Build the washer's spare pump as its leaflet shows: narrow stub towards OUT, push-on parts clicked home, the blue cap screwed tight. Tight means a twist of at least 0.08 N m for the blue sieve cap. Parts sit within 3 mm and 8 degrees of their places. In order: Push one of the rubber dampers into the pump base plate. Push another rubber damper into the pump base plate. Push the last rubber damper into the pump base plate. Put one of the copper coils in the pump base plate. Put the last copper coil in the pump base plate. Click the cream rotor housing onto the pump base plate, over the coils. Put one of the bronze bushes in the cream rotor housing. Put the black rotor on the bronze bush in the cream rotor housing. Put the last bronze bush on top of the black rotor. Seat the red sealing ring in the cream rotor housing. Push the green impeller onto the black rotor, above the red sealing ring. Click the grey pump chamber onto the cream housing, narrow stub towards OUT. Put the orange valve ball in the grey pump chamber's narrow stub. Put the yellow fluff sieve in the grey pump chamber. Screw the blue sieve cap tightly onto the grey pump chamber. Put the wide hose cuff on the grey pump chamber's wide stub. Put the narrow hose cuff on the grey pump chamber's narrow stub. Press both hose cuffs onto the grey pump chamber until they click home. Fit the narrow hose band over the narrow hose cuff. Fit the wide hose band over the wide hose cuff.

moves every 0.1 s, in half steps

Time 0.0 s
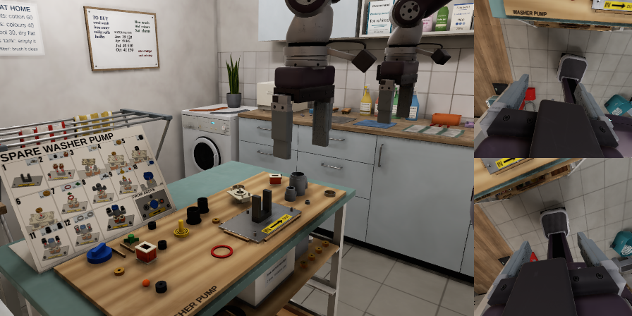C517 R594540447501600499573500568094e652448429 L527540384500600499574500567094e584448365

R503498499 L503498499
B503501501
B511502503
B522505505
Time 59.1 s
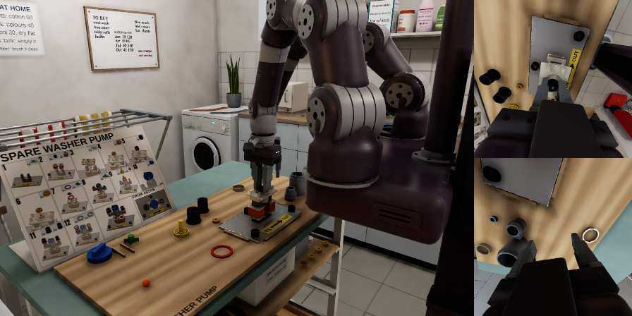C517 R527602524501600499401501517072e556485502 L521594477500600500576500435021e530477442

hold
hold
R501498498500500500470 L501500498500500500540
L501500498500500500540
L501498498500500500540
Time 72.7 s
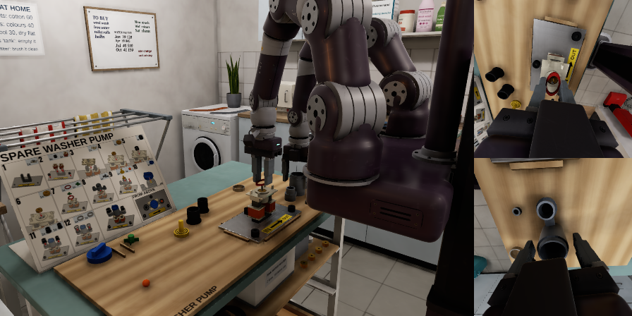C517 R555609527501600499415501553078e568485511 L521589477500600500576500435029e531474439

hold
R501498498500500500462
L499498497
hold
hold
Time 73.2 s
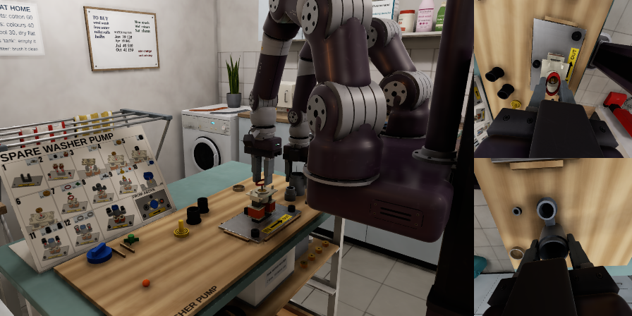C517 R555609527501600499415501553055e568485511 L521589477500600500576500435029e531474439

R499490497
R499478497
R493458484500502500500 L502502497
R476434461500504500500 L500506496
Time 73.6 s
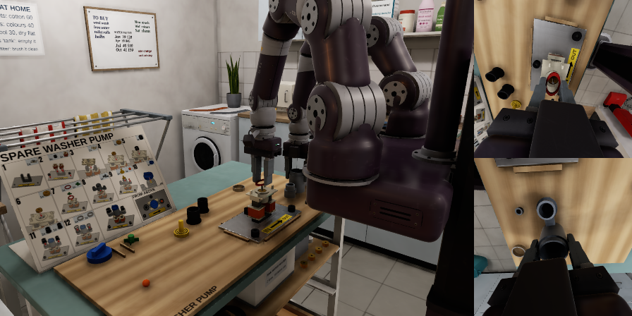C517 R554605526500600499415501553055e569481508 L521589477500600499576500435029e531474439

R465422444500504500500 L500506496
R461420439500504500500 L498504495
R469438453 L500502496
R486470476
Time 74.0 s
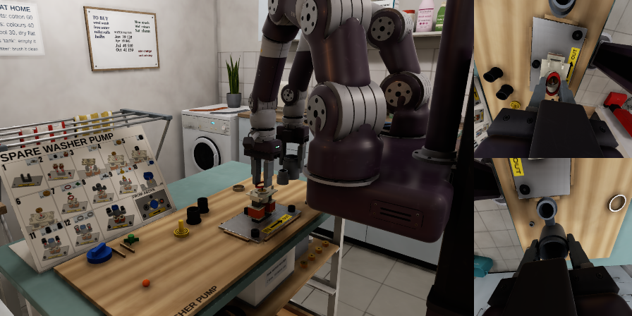C517 R547589515501600500417500556055e569468495 L521591476500600500576500435029e531475439

hold
hold
hold
L501498498500500500515
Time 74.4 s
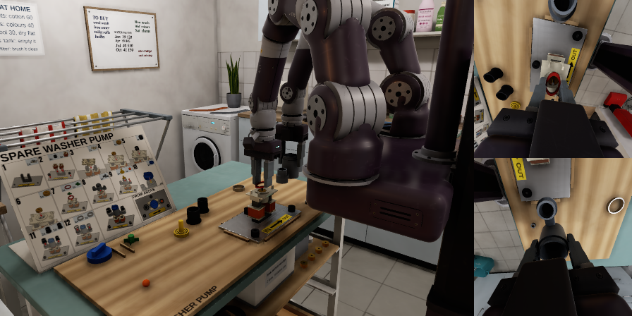C517 R546589515501600499417501556055e570468494 L521591477500600500576500435029e531475439

hold
hold
hold
L499504497
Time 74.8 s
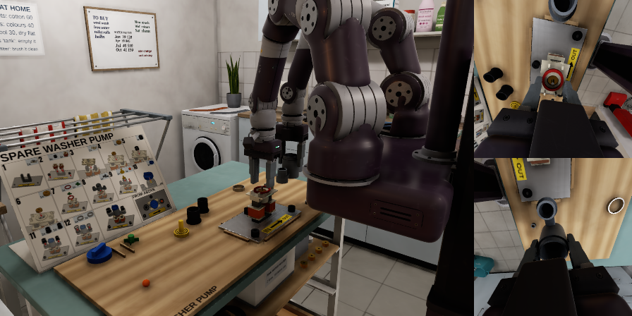C517 R546588514501600499417501556055e570468494 L521591477500600499576500435044e531475439

L500514496
L500516496
L501514498
L501510498
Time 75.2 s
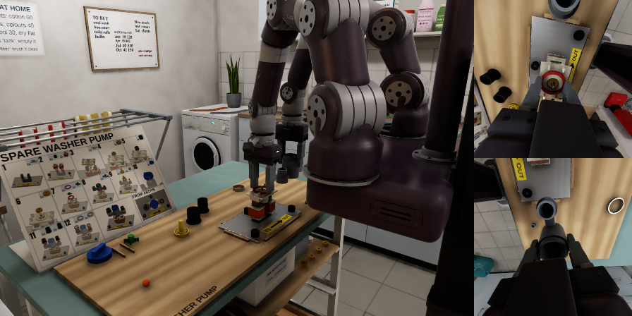C517 R546588514501600499417501556055e570468494 L521594477500600499576500435044e530477441

R501498498 L502506497
hold
L501504498
hold
hold
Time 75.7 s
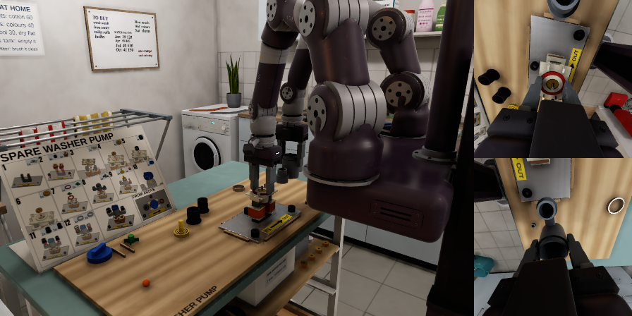C517 R546588514501600499417501556055e569468494 L521595476500600499576500435043e530478441

L501484498
L495468497
L467454489500508500500
L437450478500516500500
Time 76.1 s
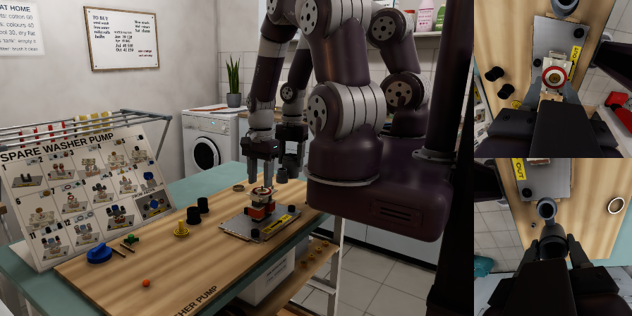C517 R546589515501600499417501556055e570468494 L518589476500600500574500433044e529474438

L416468469500520500500
L404492467500522500500
L401512467500524500500
L401520467499524502500
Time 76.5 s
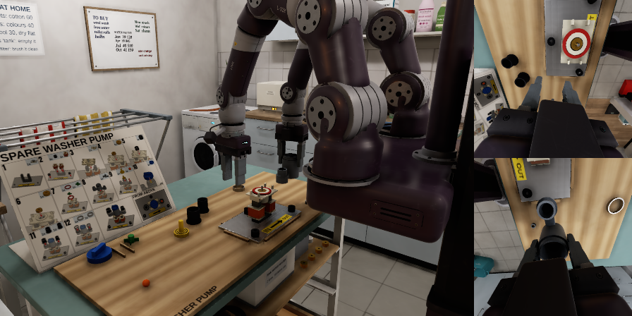C517 R546588514501600499417501556055e570468494 L498586470501600500562499422044e519473433

L404524467499522502500
L404528467501522503500
L404530467501522503500
L404530467501522503500
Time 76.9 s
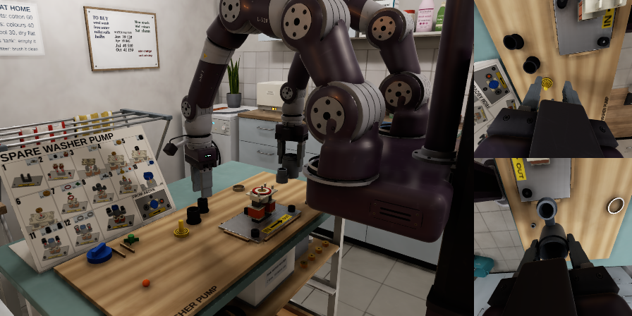C517 R546588514500600499417501556055e570468494 L476592464501600500548499412044e505481431

L406532467500522504500
L406534467498522503500
L406534467499522502500
L408536468501522503500
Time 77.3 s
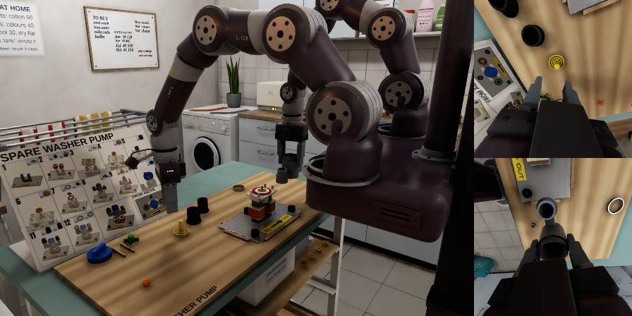C517 R546588514501600499417501556055e570468494 L455600457501600499533499405044e492491429

L408538468501522503500
L409538469501522503500
L422532475501518503500
L443524479501514503500
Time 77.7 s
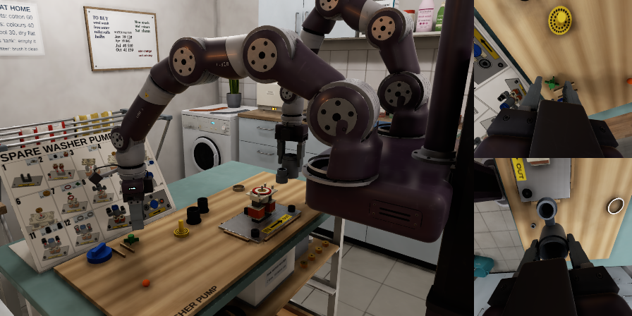C517 R546588514501600499417501556055e570468494 L436608452502600499517499402044e481505425

L470514488501508503500
hold
L500498500
hold
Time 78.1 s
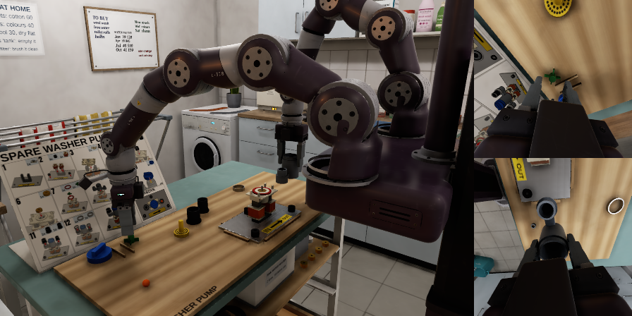C517 R546588514501600499417501556055e570468494 L432610451501600500514500401044e479509424

L503502499499500502492
L503516502
L503528502
L503526502
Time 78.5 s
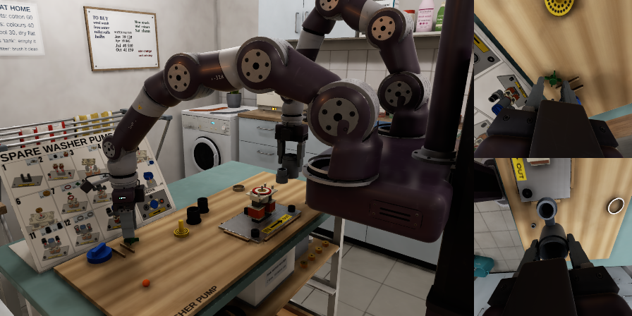C517 R546588514501600499417501556055e570468494 L432613451500600499514499401036e479512425

L504516500
L503506499
hold
hold
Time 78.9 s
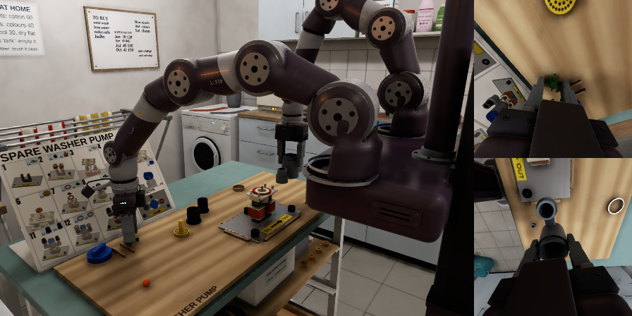C517 R546588514501600499417501556055e570468494 L432616451500600499514499401036e479514425

L503498499
hold
hold
L504498500
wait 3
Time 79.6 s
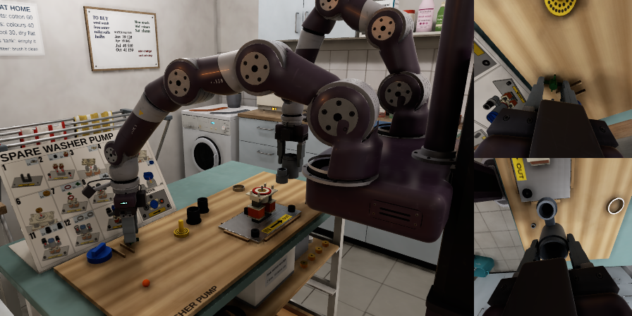C517 R546588514501600499417501556055e570468494 L433616451500600499514499401036e479513425

L501498498500500500464
hold
hold
hold
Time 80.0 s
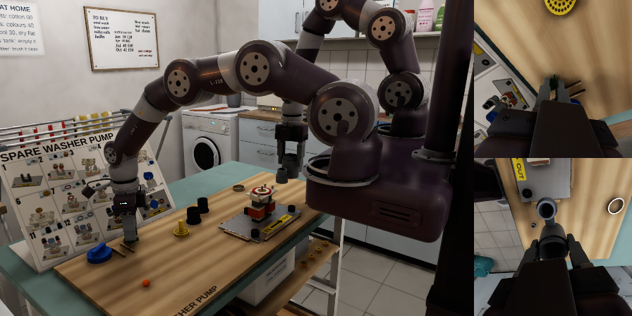C517 R546588514501600499417501556055e570468494 L432616451500600499514499401015e479514425

L503490499
L503476499
L522462506500494500500
L556450515500486500500
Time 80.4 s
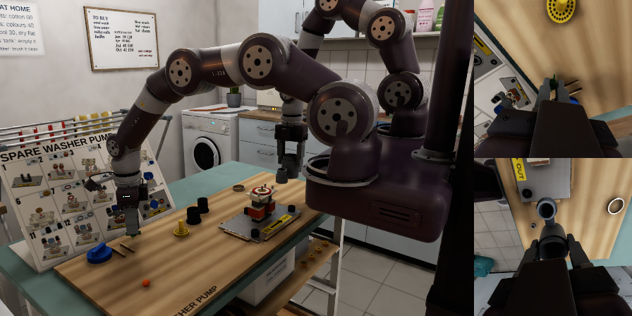C517 R546588514501600499417501556055e570468494 L436610452500600500517500402015e480509425

L579440524500482500500
L588438527499482497500
L591444526499480497500
L591452526499480497500
